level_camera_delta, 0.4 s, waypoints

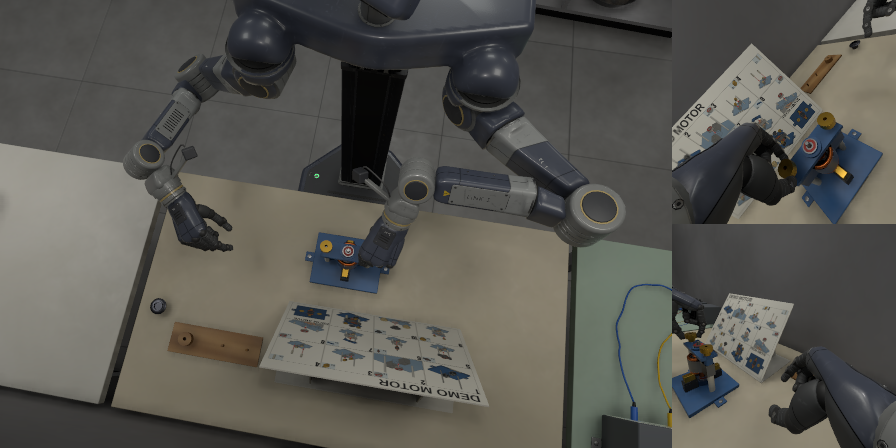R -251 998 255, 61 78 -17, 16 -33 -93, 23, tips 15 21 124, 15 73 126, 6 43 74, -10 41 66, -21 39 59. L 68 995 216, -2 100 0, 50 1 87, 11, tips 14 -28 124, 15 -64 125, 7 -45 62, -10 -43 56, -22 -41 51. Base. Camera 2010, -1 96 27, 100 1 0

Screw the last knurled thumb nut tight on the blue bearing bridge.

R500500500500500500501t500500500i500500500m500500499r500500500l500500500 L496500490500500500505t500503499i500497500r500501500l501501500 B500500500
